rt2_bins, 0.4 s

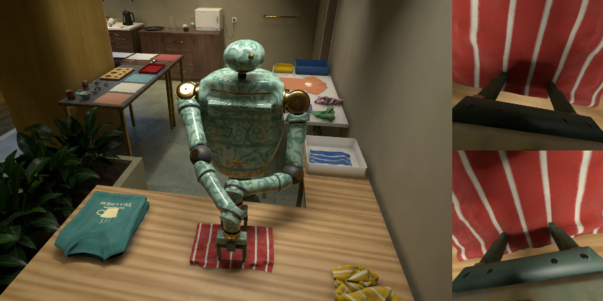R 512 34 815, 6 0 -100, -8 100 0, 84. L 356 20 814, 5 1 -100, 7 -100 0, 84. Base. Camera 1330 155 1801, -85 -15 -51, -17 99 0

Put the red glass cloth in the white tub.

0 128 128 127 128 128 128 83 128 128 128 127 128 128 84 128 128 128
